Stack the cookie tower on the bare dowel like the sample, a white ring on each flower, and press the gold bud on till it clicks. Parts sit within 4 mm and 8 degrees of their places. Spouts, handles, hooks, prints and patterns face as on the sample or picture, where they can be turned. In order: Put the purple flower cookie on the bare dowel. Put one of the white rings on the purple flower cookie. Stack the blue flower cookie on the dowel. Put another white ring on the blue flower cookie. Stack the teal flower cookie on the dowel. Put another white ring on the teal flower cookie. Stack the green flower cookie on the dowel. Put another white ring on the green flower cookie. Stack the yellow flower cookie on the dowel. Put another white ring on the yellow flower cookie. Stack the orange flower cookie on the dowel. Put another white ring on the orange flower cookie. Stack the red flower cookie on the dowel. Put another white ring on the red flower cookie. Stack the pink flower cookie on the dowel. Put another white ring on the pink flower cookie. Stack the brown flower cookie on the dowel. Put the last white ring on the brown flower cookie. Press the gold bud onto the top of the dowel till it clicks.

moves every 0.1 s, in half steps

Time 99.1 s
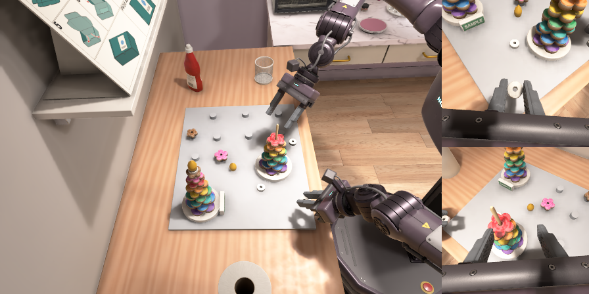C551 R526666411445571456437500578066e607605502 L540690359447571547567500575023e604618259

R426516531500472500500 L476426565
R418540511500474500500 L480426564
R421550497498480501500 L482426563
R427554488499484503500 L481424561
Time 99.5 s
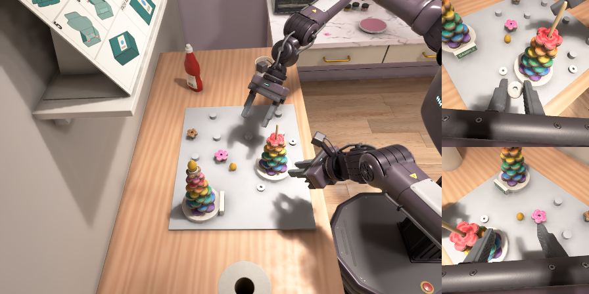C551 R508673415455571446423500564066e599607497 L534674374447571547567500574023e590610270

R429558483501484502500e431516444 L482424563e454454559
R430560480500484500500 L481428566e458454562
R430560480500482500500 L478434569e460458567
R436554480501484502500 L477450567
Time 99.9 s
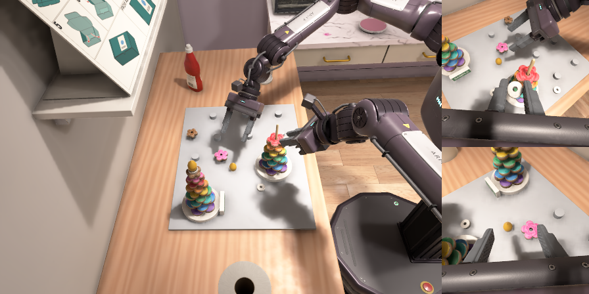C551 R492686411463571440415500553066e584612484 L529659388447571547567500575023e580599283

R448546482501488502500 L481470561
R463534487500490500500 L487486550
R477522490500494500500 L492496535
R489512494501496502500 L497500519
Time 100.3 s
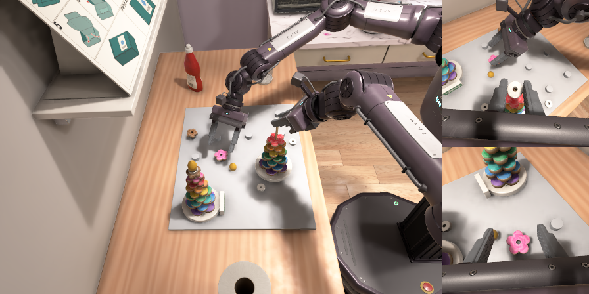C551 R482695408468571437411500546066e577618472 L525655400447571547567500575023e575597294

L500500506
hold
hold
hold
